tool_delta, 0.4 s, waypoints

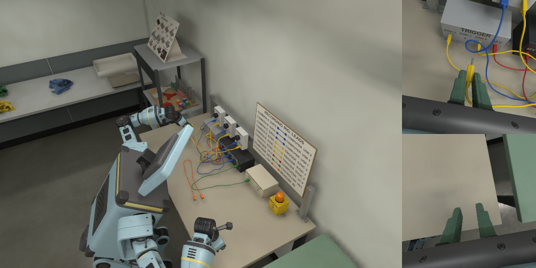R 38 1166 646, 31 94 16, 45 0 -89, 25. L -129 1161 1543, 57 77 28, 42 1 -91, 12. Base. Camera 1310, -3 63 78, 100 4 0

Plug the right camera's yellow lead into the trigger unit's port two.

R500500500 L474472564505501502488 B500500500
